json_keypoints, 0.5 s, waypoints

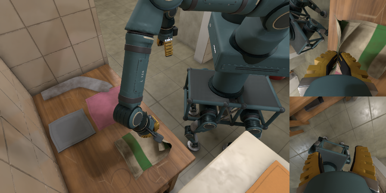R 400 20 734, 0 0 -100, 48 -88 0, 71. L 412 427 639, -32 -31 -90, 65 62 -44, 1. Camera 367 764 1231, 12 -64 -76, -99 -16 -3
{"right": {"points": [399.7, 20.1, 854.1, 378.1, 59.9, 734.1, 421.4, -19.8, 734.2]}, "left": {"points": [449.5, 464.2, 746.8, 418.5, 434.0, 634.4, 404.8, 420.8, 643.7]}}

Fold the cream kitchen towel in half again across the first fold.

{"right": {"points": [399.7, 20.2, 854.2, 378.3, 59.5, 734.2, 421.1, -19.3, 734.2]}, "left": {"points": [495.3, 507.1, 737.8, 456.4, 470.1, 629.9, 443.4, 457.6, 641.0]}}
